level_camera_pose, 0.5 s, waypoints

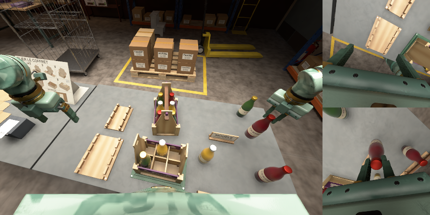R 477 448 298, 1 100 0, 55 -1 -84, 27. L -381 387 252, 0 100 0, 100 0 0, 110. Base. Head 0 52. Camera 696, 0 78 62, 100 0 0
R619612324501600500555499416027 L405597313500600500600500500110 B500500500 E500500

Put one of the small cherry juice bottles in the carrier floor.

R573597318500600500555500416017
